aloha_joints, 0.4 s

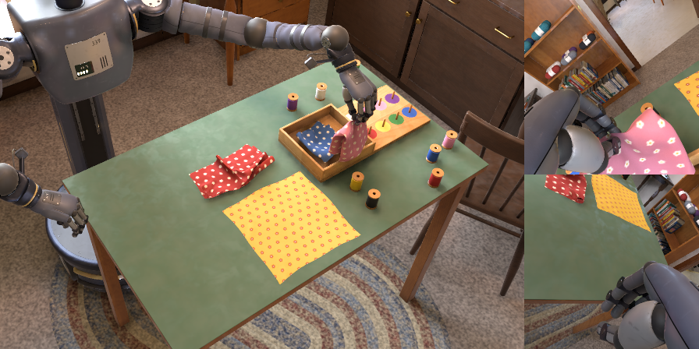R joints 44 56 -28 104 88 -81 -26, 518 -267 116, 2 3 -100, 52 85 4, 11, tips 15 34 124, 21 60 125, 4 60 125, -12 61 121, -27 63 109. L joints 70 52 -33 61 60 -70 -5, 693 505 207, 19 0 -98, -98 0 -19, 0, tips 15 -47 121, 19 -60 126, 4 -56 124, -12 -52 122, -28 -54 110. Torso joints 640. Base. Camera 1464 -439 1310, -51 42 -75, 59 81 4
[1.216, 0.901, -0.568, 1.068, 1.051, -1.219, -0.091, 0.00, 0.015, -0.047, 0.121, 0.019, -0.060, 0.126, 0.004, -0.056, 0.124, -0.012, -0.052, 0.122, -0.028, -0.054, 0.110, 0.774, 0.978, -0.480, 1.808, 1.538, -1.405, -0.456, 0.12, 0.015, 0.034, 0.124, 0.021, 0.060, 0.125, 0.004, 0.060, 0.125, -0.012, 0.061, 0.121, -0.027, 0.063, 0.109, 0.640, 0.000, 0.000, 0.000]

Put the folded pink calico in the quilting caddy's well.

[1.055, 0.972, -0.521, 1.205, 1.074, -1.105, -0.031, 0.00, 0.019, -0.068, 0.110, 0.020, -0.040, 0.118, 0.004, -0.050, 0.121, -0.012, -0.052, 0.122, -0.028, -0.055, 0.110, 0.774, 0.978, -0.480, 1.808, 1.539, -1.405, -0.456, 0.12, 0.015, 0.034, 0.124, 0.021, 0.061, 0.126, 0.004, 0.060, 0.125, -0.012, 0.061, 0.121, -0.027, 0.063, 0.109, 0.640, 0.000, 0.000, 0.000]
